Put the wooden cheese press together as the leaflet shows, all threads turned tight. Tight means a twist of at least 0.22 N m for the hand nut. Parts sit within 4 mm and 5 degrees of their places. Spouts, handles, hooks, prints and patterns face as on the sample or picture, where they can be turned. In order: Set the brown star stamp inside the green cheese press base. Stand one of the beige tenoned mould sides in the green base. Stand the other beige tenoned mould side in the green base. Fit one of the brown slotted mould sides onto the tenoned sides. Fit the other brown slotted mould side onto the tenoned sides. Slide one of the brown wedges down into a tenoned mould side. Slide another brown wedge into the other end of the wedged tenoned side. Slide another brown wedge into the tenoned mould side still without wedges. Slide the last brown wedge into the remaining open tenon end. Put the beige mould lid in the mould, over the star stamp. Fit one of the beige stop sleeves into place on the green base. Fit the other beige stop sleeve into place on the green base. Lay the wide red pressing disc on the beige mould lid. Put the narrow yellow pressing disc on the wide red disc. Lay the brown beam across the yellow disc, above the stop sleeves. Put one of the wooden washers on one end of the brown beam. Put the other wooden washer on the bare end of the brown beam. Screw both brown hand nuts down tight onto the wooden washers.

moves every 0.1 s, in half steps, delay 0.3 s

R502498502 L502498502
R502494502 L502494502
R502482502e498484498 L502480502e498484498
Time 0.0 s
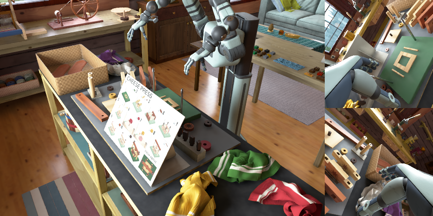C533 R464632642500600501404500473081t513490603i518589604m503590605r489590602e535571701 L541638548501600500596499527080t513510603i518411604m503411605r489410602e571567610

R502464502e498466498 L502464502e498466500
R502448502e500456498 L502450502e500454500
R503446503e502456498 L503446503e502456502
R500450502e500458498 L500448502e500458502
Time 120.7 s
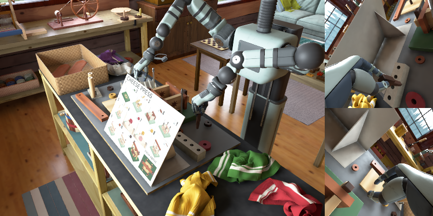C533 R474658560498600500416498446011t513523605i513556606m505537562r492534555e531566618 L538655482500600500599500516003t513473604i513452606m505462553r492465547e622582458

B490461533
B488452540
B487446545
B486441550
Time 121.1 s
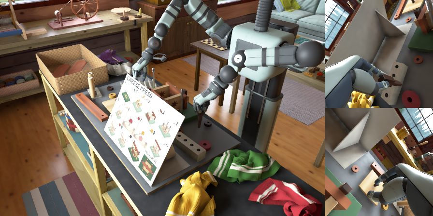C533 R472658560498600500419498442011t513523605i513556606m505537562r492534555e527566621 L541655484500600500598500522003t513473604i513452606m505462553r492465547e624582464

B486438553
B485435556
B485433557
B485434556
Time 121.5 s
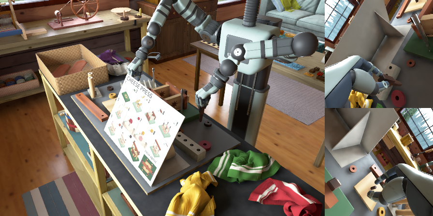C533 R465658561498600499429498430011t513523605i513556606m505537562r492534555e508566629 L544655497500600500593500536003t513473604i513452606m505462553r492465547e630582491

B485437553
B486442550
B487448544
B489455539
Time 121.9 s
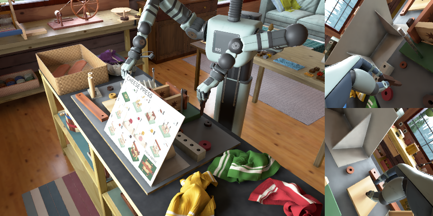C533 R457658560498600499441498419011t513523605i513556606m505537562r492534555e489566634 L545655510500600500586500551003t513473604i513452606m505462553r492465547e632582517

B491463532
B493472524
B495481516
B497491508
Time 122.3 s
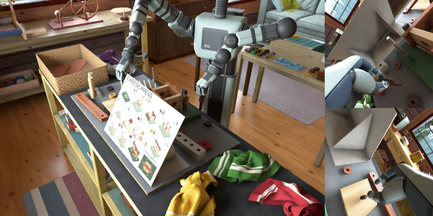C533 R451658558499600498451498413011t513523605i513556606m505537562r492534555e475566635 L545655519500600500579500561003t513473604i513452606m505462553r492465547e631583536

hold
hold
hold
hold
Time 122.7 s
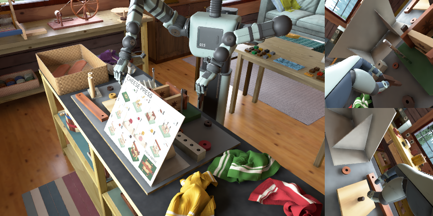C533 R450658557499600498454498411011t513523605i513556606m505537562r492534555e472566635 L545655521500600500578500563003t513473604i513452606m505462553r492465547e630583541

hold
Ri500501500
R502498502t500494501i500508501m500500506
Rt500483502i501518502m499508526
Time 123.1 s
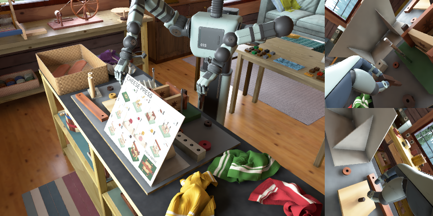C533 R451658557498600498454498411011t513523605i513556606m505537562r492534555e472566636 L546655521500600500578500563003t513473604i513452606m505462553r492465547e630582541

Rt500473500i503526500m498532540
Rt500472498i507525497m500549535 Lt503484495r500499499
Ri505516496m501540518
Ri504508498m502525503
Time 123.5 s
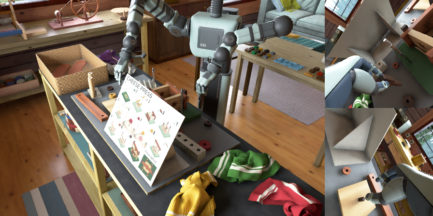C533 R451658557498600498454498411037t513509607i513574608m504543588r492534555e472566635 L546655521500600500578500563003t513473604i513452606m505462553r492465547e630582541

Ri502503499m501512499
hold
hold
Rm500501500
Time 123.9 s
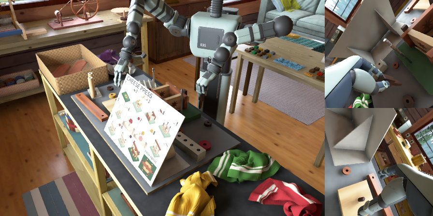C533 R451658557498600498454498411081t513491604i519588605m505584605r492534555e472566635 L546655521500600500578500563003t513473604i514452606m505462553r492464546e630582541

R497506503t500507501i500497501m500496500 L498494509
R485528505t500511501i500494501m500492500 L486480530500502500500
R471552507502500500500t500513501i500491501m500490500 L472464551500504500500
R459572509502498498500t500512500i500490500m500489500 L456452571500506500500
R455576510502498498500t500511500i500490500m500489500 L449448583500506500500
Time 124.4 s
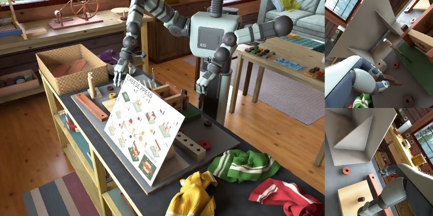C533 R450659557498600498454498411081t513493604i520588605m505588605r492534555e470568635 L545654522500600500578500563003t513473604i514452606m505462553r492464546e629581542

R459568511t500511500i500489500m500489500 L444452590500508500500
R473546508i500489500m500489500 L445460594500510500500
R491520504500500500500t500507500i500489500m500490500 L448472598500510500500e434474527
R500502502t500505500i500499500m500499500 L448482600500508500500
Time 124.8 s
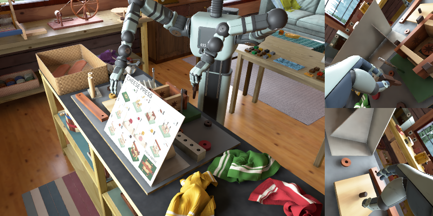C533 R443672558500600500454500411058t513506604i520577605m505576605r492534555e466575632 L538646534500600500580500560003t513473604i514452606m505462553r492464546e622574545

Rt500499500i500499500m500500501 L451494601502506500500
R502498502t500501500i500498500m500498500 L450502599502506502500
Rt500501500i500497500m500498500 L455510594
Rt499500500i500499500 L466518579
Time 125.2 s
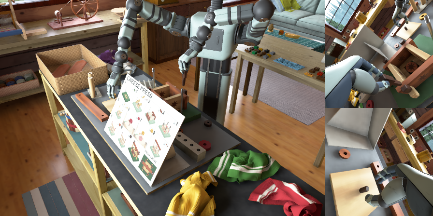C533 R439678559500600500454500411038t513516604i520566605m505566605r492534555e464580630 L525640557500600499584500555003t513473604i514452606m505462553r492464546e605566554

Rt500501500i500498500m500498500 L481526551
Rt500504500i500498500 L493536526
Rt500501500i500499500m500499500 L502546508500500500500e470526494
Ri500499500m500499500 L502544502e475528489
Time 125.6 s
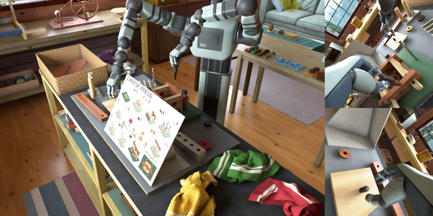C533 R439678559500600500454500411036t512516605i520564605m505564605r492534555e464580630 L516643575500600500585500553003t513473604i514452606m505462553r492464546e592565561

L502524500
L502506502
hold
hold
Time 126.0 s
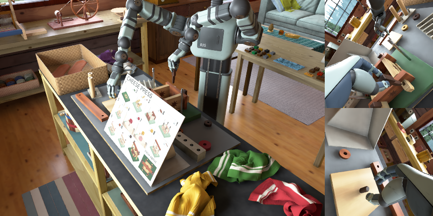C533 R439678559500600500454500411033t513517605i520563605m505562605r492534555e464580630 L516652577500600500585500553003t513473604i514452606m505462553r492464546e587569560

hold
hold
R504496499 L504500499
R506496499
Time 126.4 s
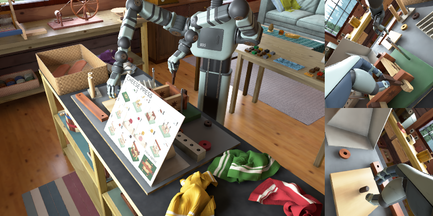C533 R439678559500600500454500411033t513517605i520562605m505562605r492534555e464580630 L516652577500600500585500553003t513473604i514452606m505462553r492464546e587569560

hold
L504498501
hold
hold
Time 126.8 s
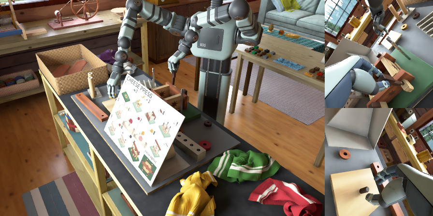C533 R439678559500600500454500411033t513517605i520562605m505562605r492534555e464579630 L516652576500600500585500553003t513473604i514452606m505462553r492464546e587569560

L496506501499502496500
L487518499498504492500
L489524498499504494500
L496524499
R502498500 L502522500
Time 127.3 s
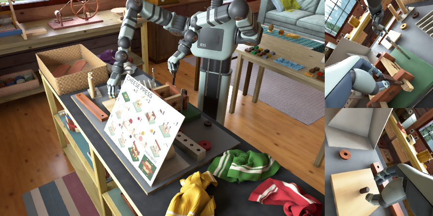C533 R439678559500600500454500411033t513517605i520562605m505562605r492534555e464579630 L515654576503600500586498552003t513473604i514452606m505462553r492464546e585570561

L504520501
L505518503t501484494
hold
hold
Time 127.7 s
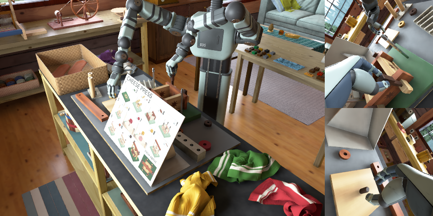C533 R439678559500600500454500411033t513517605i520562605m505562605r492534555e464579630 L514658576503600499586497551003t514473605i514453605m505462553r492464546e584572560

hold
Lt501486496i502513495
Lt501494498i501506498
Lt500501500i501500500
